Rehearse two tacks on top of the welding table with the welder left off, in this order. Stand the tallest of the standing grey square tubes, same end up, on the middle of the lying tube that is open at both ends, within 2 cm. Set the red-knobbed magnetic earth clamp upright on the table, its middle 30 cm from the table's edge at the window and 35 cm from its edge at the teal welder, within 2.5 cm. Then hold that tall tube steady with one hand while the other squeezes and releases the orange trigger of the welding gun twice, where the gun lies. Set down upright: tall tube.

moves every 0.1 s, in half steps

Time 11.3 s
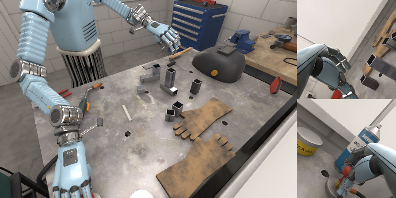C543 R466621275508597477534476409044t516559628i525619627m506619627r489620622l472622606e391580368 L532582432543590499447526581075t516457628i525365628m507365628r489365622l472362606e479571534

Rt500504499i500495500m500495500r500495500l500494500
Rt500505499i500495500m500495500r500495500l500494500
Rt500505499i500495500m500495500r500495500l500494500
Rt499500500i500495500m500495500r500495500l500494500
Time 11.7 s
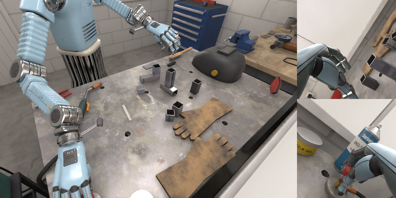C543 R466621275508597478534476409031t517565627i525612627m506613627r489613622l472614606e391580368 L532582432543590499447526581075t516457628i525365628m507365628r489365622l472362606e479571534

Ri500495500m500495500r500495500l500495500
Ri500495500m500495500r500495500l500495500
Ri500501500m500495500r500495500l500495500
Rm500495500r500495500l500495500
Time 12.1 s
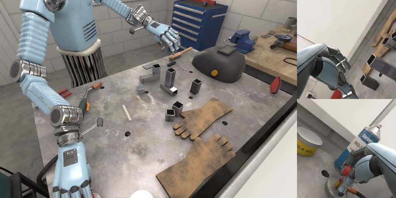C543 R466621275508597477534476409028t516564627i525608628m506607628r489607622l472608606e391580368 L532582432543590499447526581075t516457628i525365628m507365628r489365622l472362606e479571534

Ri500499500m500500499r500495500
Rt501508499i499493499m500498499
Rt501515498i499489498m500496498
Rt501517497i499489497m500494498
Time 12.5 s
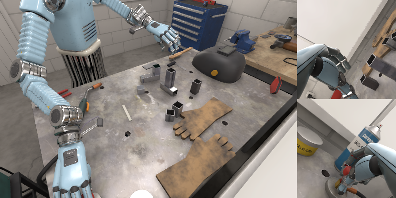C543 R466621275508597478534476409020t516569628i524605627m506607627r489602622l472604606e391580368 L532582432543590499447526581075t516457628i525365628m507365628r489365622l472362606e479571534

Rt500509497i499493498
Rt500507497i499490498m500490498r500497500l501497500
Rt500508497i499490498m500490498
Rt500510497i499489498
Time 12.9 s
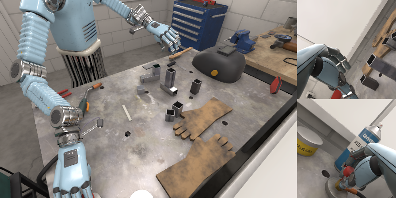C543 R466621274508597477534476409009t517577626i525600626m507604627r489600622l473602606e391580368 L532582431543590499447526581075t516457628i525365628m507365628r489365622l472362606e479571534

hold
Rt500513496i498486497m499486497r500495500l500495500
R498496501t501514492m499485497r500494500
Rl500496500
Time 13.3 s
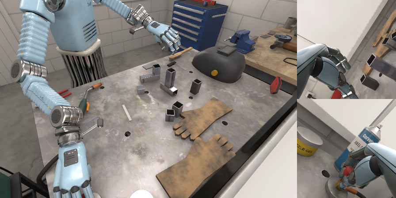C543 R466621275509597477535475409008t516577626i525598627m506604628r489595622l473598606e391580369 L532582432543590499447526581075t516457628i525365628m507365628r489365622l472362606e479571534

hold
hold
hold
R495492507494500496500
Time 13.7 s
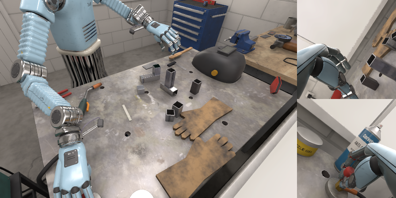C543 R466621274509597476534475410006t517577624i525597627m506602628r489593622l473597606e391580368 L532582431543590499447526581075t516457628i525365628m507365628r489365622l472362606e479571534

R493488513483500493500
R491484518480500492500m500486495r500499500l500499500
R492480520480500492500
R491476522478500491500t501514494i497487495m500487496
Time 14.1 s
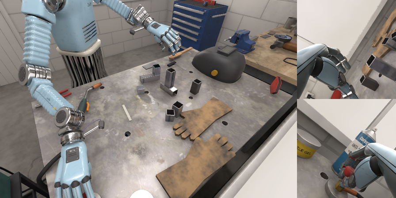C543 R466621275513592464533462414006t517579624i526599628m506604629r489592622l472596606e390586375 L533582430543590500447525581075t516457628i525365628m507365628r489365622l472362606e479571534

R490472525476500488500
R489468528476500488500
R489462531473500487500
R485458532470498486500
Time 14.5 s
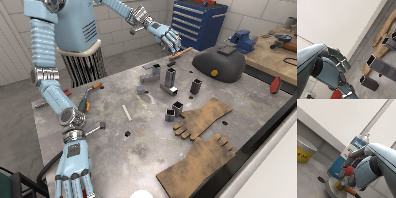C543 R465618277518585451529447420004t516581624i525598628m507605630r489592623l472596606e393592383 L533582431543590499447526581075t516457628i525365628m507365628r489365622l472362606e479571534

R484472531471498488500
R498496510
R509502500495500498500
R505492502i498488495
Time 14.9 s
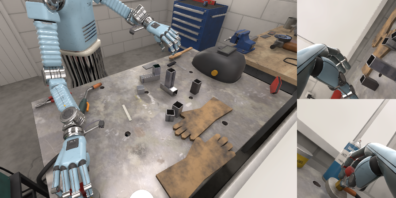C543 R464616279522579443528439426005t516580624i525598628m507605630r489592623l472596606e397598392 L533582431543590499447526581075t516457628i525365628m507365628r489365622l472362606e479571534

hold
R499494503
R500496500496500502500
R498496501e496498497
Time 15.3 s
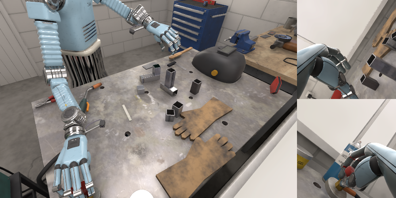C543 R464616279522579443528439426004t517580624i526598628m507604630r489592623l472596606e398598393 L532582431543590499447526581075t516457628i525365628m507365628r489365622l472362606e479571534

R495494503e491498496
hold
R498498501
hold
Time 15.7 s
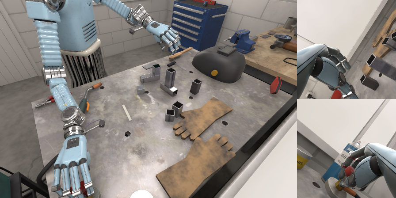C543 R464616279521579442528438426004t517580624i526598628m507604630r489592623l472596606e397598392 L532582431543590499447526581075t516457628i525365628m507365628r489365622l472362606e479571534

hold
hold
hold
R506476517504496500500
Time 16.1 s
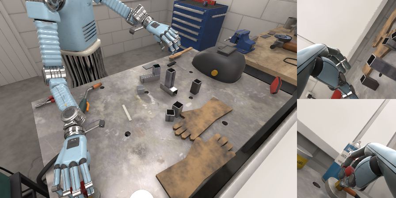C543 R464616280522579443528439426004t517580624i526598628m507604630r489592623l472596606e397598392 L532582431543590499447526581075t516457628i525365628m507365628r489365622l472362606e479571534

R516460532510492502500
R526456552513488503500
R532464567514486502500
R539476577513486503500e464486487
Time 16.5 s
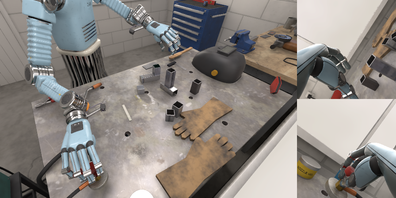C543 R470608291525585453535447422004t516580624i526597628m507604630r489592622l472596606e385594387 L532582431543590499447526581075t516457628i525365628m507365628r489365622l472362606e479571534

R544486581510488502500i497490496e481496498
R545492583509490500500
R547496584511490499500
R546496582511490499500t502514493
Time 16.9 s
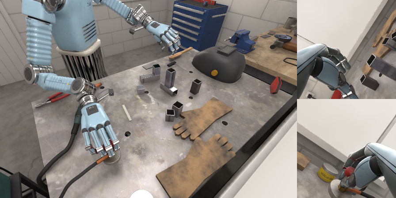C543 R479608309527588462541453421002t516580624i524593626m507604629r489592622l472596606e383594389 L532582432543590499447526581075t516457628i525365628m507365628r489365622l472362606e479571534

R546496582512490501500i499494498
R545498583512490501500e513508512
R544500581511490499500e514508513
R539502577509492500500t501513493i500496499e517510516
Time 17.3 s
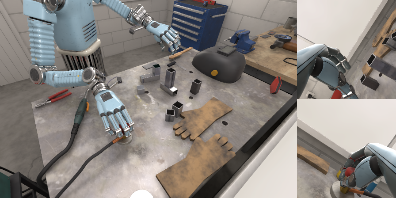C543 R489608326528591470546460421000t516581623i524592626m507604629r489592622l472596606e386597392 L532582432543590499447526581075t516457628i525365628m507365628r489365622l472362606e479571534

R539506572509492500500
R535518563508492498500
R529528553
R521534541504498498500
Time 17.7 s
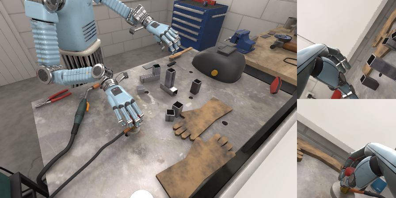C543 R495613339529592474549463421000t516581623i524592626m507604629r489593622l472596606e390600398 L532582432543590499447526581075t516457628i525365628m507365628r489365622l472362606e479571534

R515530529
R508518516i499498500m499487497
hold
hold
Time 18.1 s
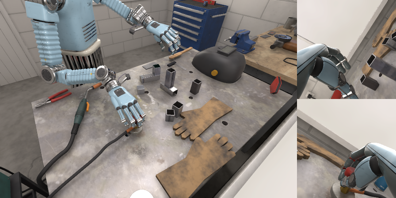C543 R496617341529592475549463421000t517581623i524593627m506604629r489592622l472596606e391601402 L532582431543590499447526581075t516457628i525365628m507365628r489365622l472362606e479571534

hold
hold
hold
hold
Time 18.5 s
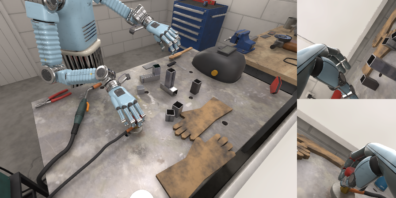C543 R496617341529592475549463421000t517581623i524593627m506604629r489592622l472596606e391601401 L532582431543590499447526581075t516457628i525365628m507365628r489365622l472362606e479571534

hold
hold
hold
hold
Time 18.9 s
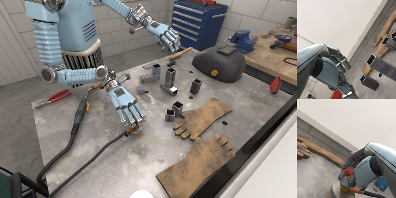C543 R496617341529592475549463421000t517581623i524593627m506604629r489592622l472596606e391601401 L532582431543590499447526581075t516457628i525365628m507365628r489365622l472362606e479571534

hold
hold
hold
hold
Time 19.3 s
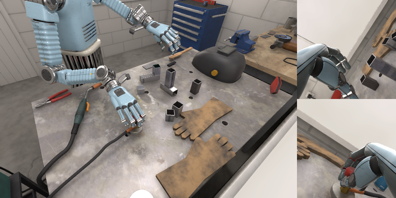C543 R496617341529592475549463421000t517581623i524593627m506604629r489592622l472596606e391601401 L532582431543590499447526581075t516457628i525365628m507365628r489365622l472362606e479571534

Rt500513493r500499500
hold
hold
hold
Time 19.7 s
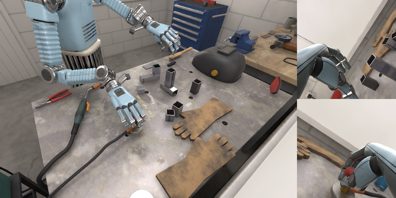C543 R496617341529592475549463421000t516581623i524593627m506604629r489592622l472596606e391601401 L532582431543590499447526581075t516457628i525365628m507365628r489365622l472362606e479571534

hold
R503502501506500495500
R504504500512500492500
R506506499515500490500
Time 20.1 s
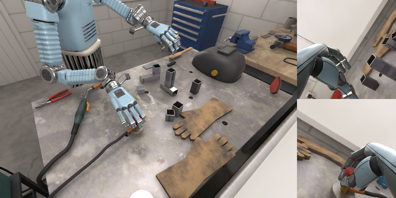C543 R497618341532592479548465419000t516581623i524593627m506604629r489592622l472596606e391601401 L532582431543590499447526581075t516457628i525365628m507365628r489365622l472362606e479571534

R509506500515500490500
R507504501513500491500
R504502500512500492500
hold
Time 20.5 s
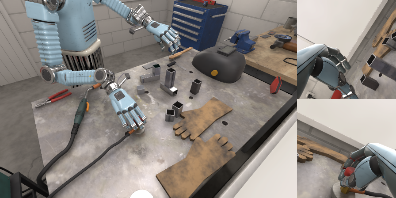C543 R498619341536592487547470417000t517581623i524593627m506604629r489592622l472596606e392601401 L532582432543590499447526581075t516457628i525365628m507365628r489365622l472362606e479571534

hold
hold
R499502503504500495500
R498504501505500493500t499513493i500498499m500488497r500499500
R498506501
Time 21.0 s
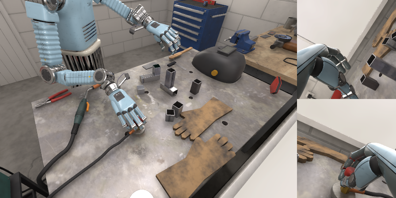C543 R498619341538592488546470416000t516581623i524593627m506604629r488593622l472596606e391601401 L532582432543590499447526581075t516457628i525365628m507365628r489365622l472362606e479571534

R500506500
R500504500
R500504500
hold
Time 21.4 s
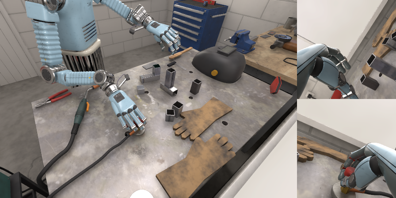C543 R498621341539592488546470416000t516581623i525593627m507604629r488593622l472596606e391601402 L532582432543590499447526581075t516457628i525365628m507365628r489365622l472362606e479571534

R499502503
R499502503
R500504500
hold
